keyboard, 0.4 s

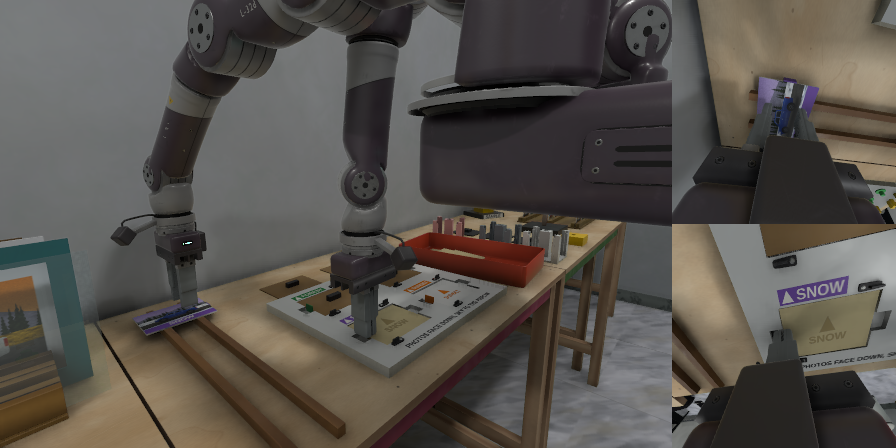R 38 269 509, 1 100 0, 73 -1 69, 1. L -287 254 613, 1 100 -1, 69 -1 -73, 34. Base. Camera 300, -1 20 98, 100 3 0

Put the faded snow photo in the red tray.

R> d6 r22 w5 x1
